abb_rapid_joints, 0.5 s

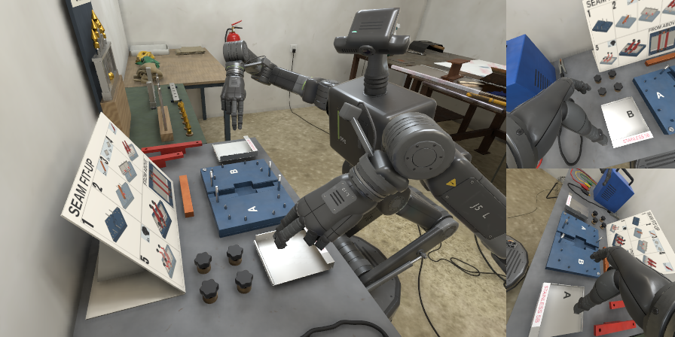R joints 109 65 -68 114 115 -78 -16, 433 -203 972, 0 0 -100, 35 94 0, 96, tips 15 -12 123, 23 106 124, 6 106 125, -10 40 66, -21 39 60. L joints 85 76 -36 108 94 -92 46, 462 348 996, -10 -38 -92, -98 -10 15, 96, tips 15 12 123, 23 -106 124, 6 -106 125, -10 -40 66, -22 -39 60. Torso joints 149. Base. Camera 677 658 1353, -28 -79 -55, -95 32 2
T_ROB_R: MoveAbsJ [109.1,65.0,-68.3,113.5,115.2,-78.3,-16.5], vmax, fine, tool0;
T_ROB_R: g_MoveTo 96.0;
T_ROB_R: Set_thumb [15.1,-12.3,123.0];
T_ROB_R: Set_index [23.2,105.6,124.3];
T_ROB_R: Set_middle [5.9,106.3,125.3];
T_ROB_R: Set_ring [-10.2,40.5,66.4];
T_ROB_R: Set_little [-21.4,39.2,59.9];
T_ROB_L: MoveAbsJ [85.5,76.2,-36.2,108.0,94.5,-92.4,45.5], vmax, fine, tool0;
T_ROB_L: g_MoveTo 96.0;
T_ROB_L: Set_thumb [15.0,12.3,123.0];
T_ROB_L: Set_index [23.2,-105.6,124.3];
T_ROB_L: Set_middle [6.0,-106.2,125.3];
T_ROB_L: Set_ring [-10.0,-40.1,66.0];
T_ROB_L: Set_little [-21.7,-39.5,59.9];
Set_torso [149.1];
Set_base [0.0,0.0,0.0];

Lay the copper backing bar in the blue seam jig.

T_ROB_R: MoveAbsJ [109.0,65.1,-68.3,113.7,115.2,-78.3,-16.5], vmax, fine, tool0;
T_ROB_R: Set_thumb [14.9,-12.0,123.1];
T_ROB_R: Set_ring [-10.3,40.6,66.3];
T_ROB_R: Set_little [-20.8,39.2,60.0];
T_ROB_L: MoveAbsJ [105.9,60.6,-62.6,112.6,86.0,-89.4,58.0], vmax, fine, tool0;
T_ROB_L: Set_thumb [15.0,12.0,123.1];
T_ROB_L: Set_index [23.3,-105.6,124.3];
T_ROB_L: Set_ring [-10.1,-40.2,65.9];
T_ROB_L: Set_little [-21.5,-39.5,59.7];
